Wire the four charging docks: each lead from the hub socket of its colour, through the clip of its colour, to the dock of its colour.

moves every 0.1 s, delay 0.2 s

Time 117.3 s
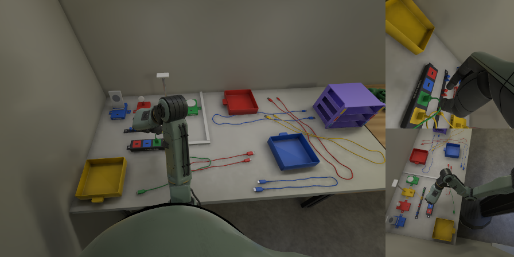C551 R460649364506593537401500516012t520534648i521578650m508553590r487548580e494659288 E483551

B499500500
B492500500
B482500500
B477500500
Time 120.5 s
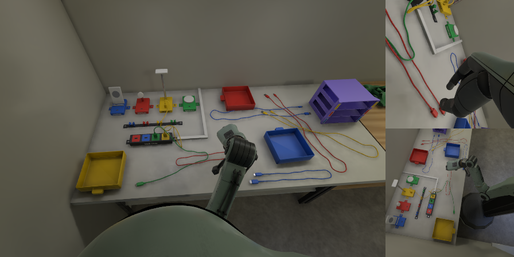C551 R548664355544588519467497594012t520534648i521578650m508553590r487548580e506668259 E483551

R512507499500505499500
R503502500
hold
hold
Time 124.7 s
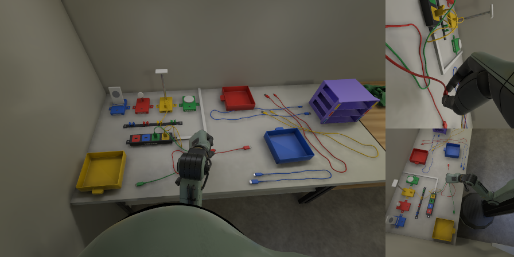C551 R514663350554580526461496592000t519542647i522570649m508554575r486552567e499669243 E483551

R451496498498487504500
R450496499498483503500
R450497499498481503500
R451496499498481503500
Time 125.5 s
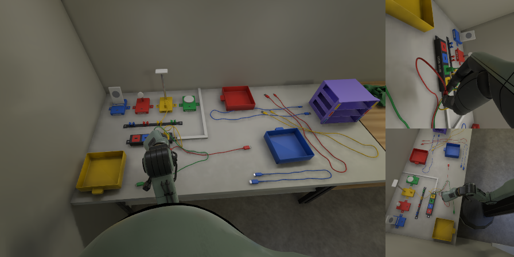C551 R469660350531586541424497564000t519542647i522570649m508554575r486552567e496669252 E483551

R466498509503477500500
R466497511504477500500
R467497511504476500500
R467498511503476500500
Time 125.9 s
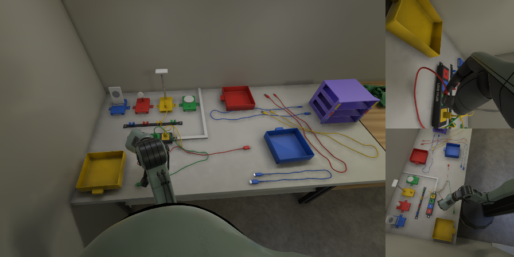C551 R452658353516584552406496535000t519542647i522570649m508554575r486552567e494668259 E483551

R471499513504477500500
R475500516505477501500
R479502520506477502500
R482503522507477502500
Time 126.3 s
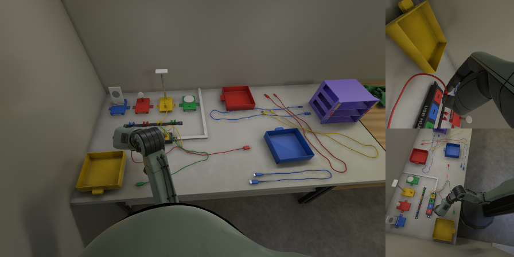C551 R438657359497580560400496500000t519542647i522570649m508554575r486552567e491666269 E483551

R483503523507477502500
R484504524507478503500
R487508527508479504500
R492512530509480504500
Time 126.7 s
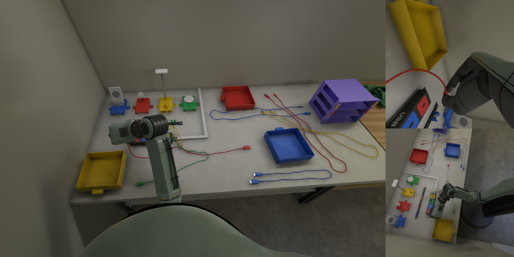C551 R428658369473573563407496464000t519542647i522570649m508554575r486552567e489662280 E483551

R497515528508485504500
R501514523506490504500
R501508512504495503500
R501502503t501510497i501491497
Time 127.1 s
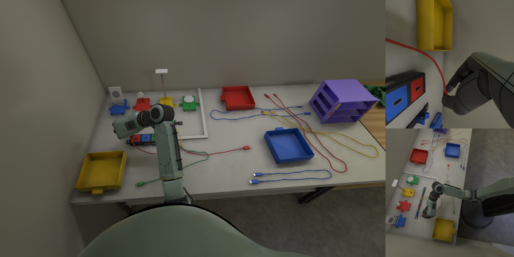C551 R424664381452563561420496441000t519542647i522570649m508554575r486552567e490658290 E483551

R500500499500500500500t501508498i501492498
Rt501504499i500497499
Rm500500501r500500501
R500500498500500499500i501496499 B502500500
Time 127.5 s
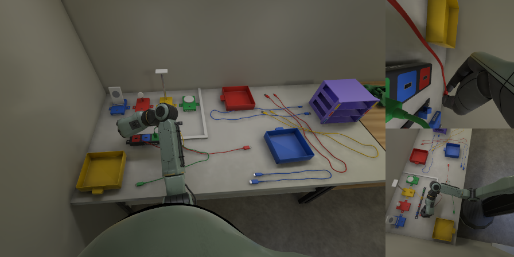C551 R425665383449561561422496438001t519542647i521570649m508554575r486552567e490658291 E483551

R501500494r500499501 B505500500
R502501492 B508500500
R503501491 B510500500
R503500491 B510500500
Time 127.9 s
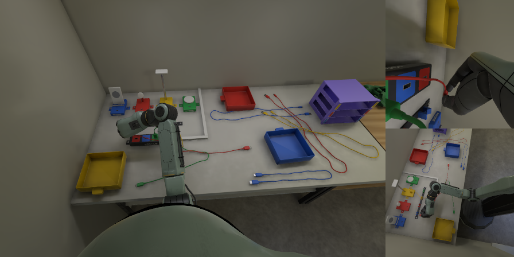C551 R425665381450561561421497438001t519542647i522571650m508554576r486552568e490659290 E483552

R503500493 B508500500
R501500496 B505500500
hold
hold
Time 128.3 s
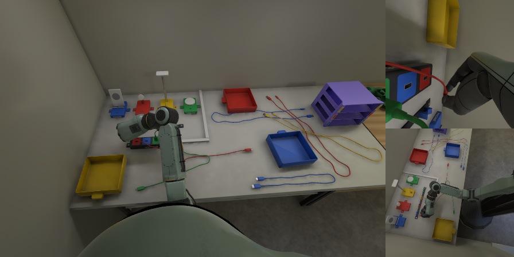C551 R426665378450561561421497438001t519542647i522571650m508554576r486551568e491660286 E483551

hold
hold
R502505498
R503510496
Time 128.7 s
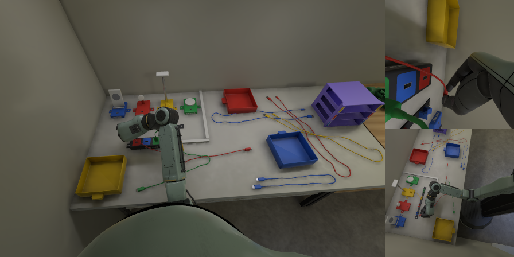C551 R426665378450561561421497438001t519542647i522571650m508554576r486551568e491660287 E483551

R504513494
R504514494
R503512497
R501508500501500500500
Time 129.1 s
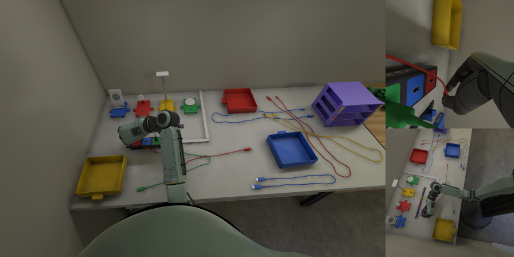C551 R427670376450561561421497438001t519542647i522571650m508554576r486551568e492662283 E483551

R500506500
R500505499502500500500
R500505499
R501506499502500501500t502505499i500493498
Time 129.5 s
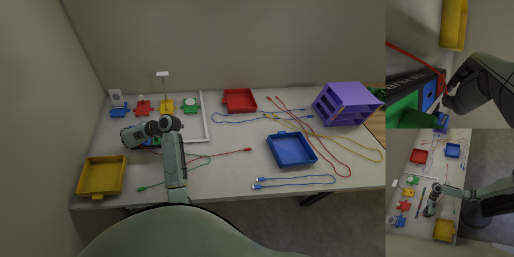C551 R428673375449560562422497438001t518542647i522571650m508554576r486551568e493662281 E483551

R501506498503500501500t503507498i501492497
R501505498503500500500t503509498i501491497
R500501499502500500500t503511497i502490497r500501499
R499496501t503513496i502489496
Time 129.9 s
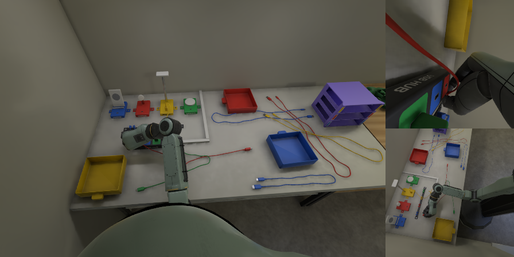C551 R428675375449557564422499438001t518541648i522570649m508554576r486551568e493663279 E483551

R498486505499502499500t503514496
R497477510497504498500t503511497i501491497m500500499
R497480515493507496500t502506499i500495499
R497488520489509494500t502504499i500496499
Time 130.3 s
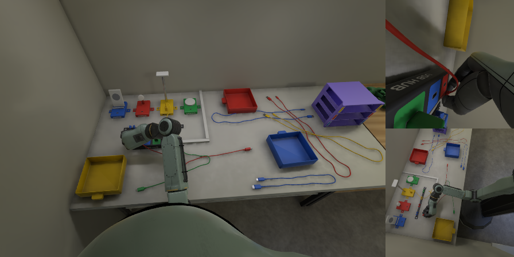C551 R428671377451558565420500440000t519542648i522570649m508554576r486552567e492662282 E483551

R497493522487510494500m500500501r500499501
R497494523487511494500
R497494522487511494500t501506498i501494498
R498495522487511495500t501508498i501492498
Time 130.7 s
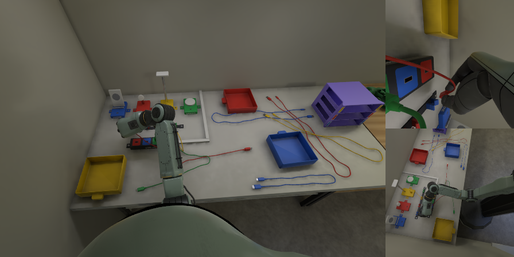C551 R427667385465572559413498452002t520541648i521571650m508554576r486552568e488656294 E483551

R499496523487511496500t501509497i502491497r500501499
R499496523486510496500t501511497i502489497
R498496523486510496500t501512497i502488496m500500499
R498496524486510497500t502513496
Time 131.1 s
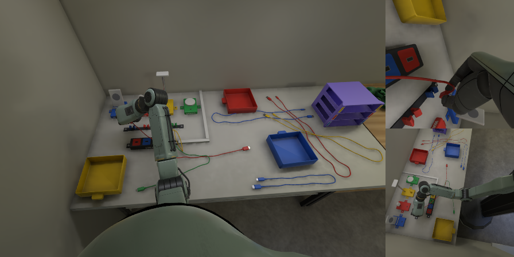C551 R427666395480586547405496468001t519542648i522570650m508554576r486552568e484647307 E483551

R499497524486511498500t502514496i502486495
R500498524486511499500
R500499523487510500500
R500499522488509500500
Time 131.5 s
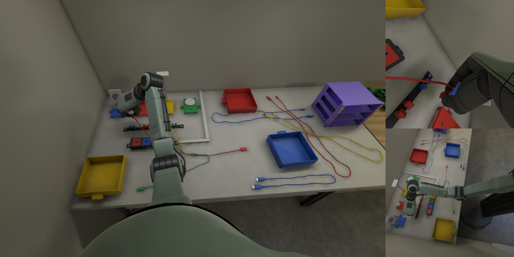C551 R426665405491595528401495484000t519542648i522570650m508554575r486552567e480633320 E483551

R500499518490508500500
R500500514492507501500
R500500509495504501500
hold
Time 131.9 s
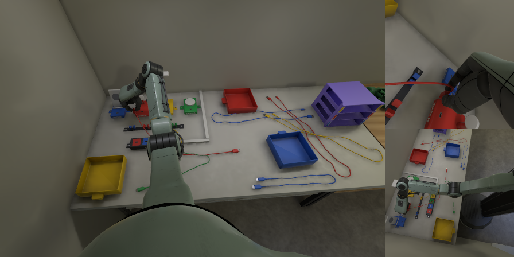C551 R426665413493599511400494499000t519543648i522570650m508554575r486552567e479620330 E483551

Rt502510497i501490497
Rt501505499i500495499
R500500500m500500501
Ri501494498r500499501
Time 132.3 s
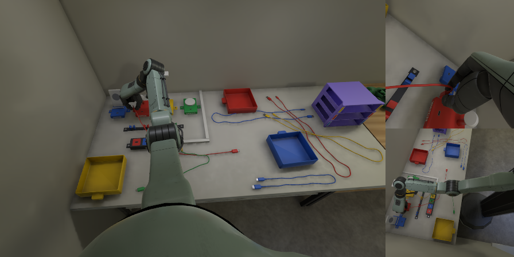C551 R426665415493599508400493501001t519542648i521570650m508554575r486552567e479618331 E483551

R501501500501500500500
R505501501504502501500
R509501502507504503500
R514502502511505505500
